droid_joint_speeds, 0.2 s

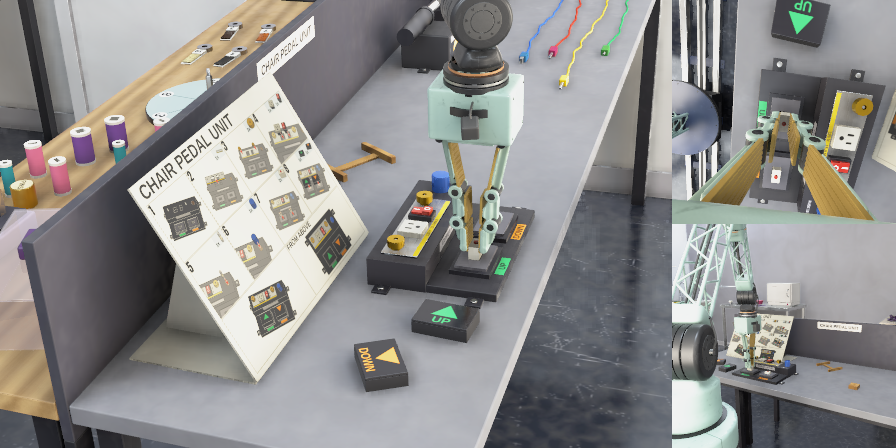R joints -25 36 118 0 26 115, 630 275 64, 0 0 -100, 100 0 0, 14. Torso joints 97. Camera 274 1689 864, 33 -82 -47, -94 -35 -6

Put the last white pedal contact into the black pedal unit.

[0.00, 0.03, 0.01, 0.00, -0.04, 0.00, 1.00, 0.000]
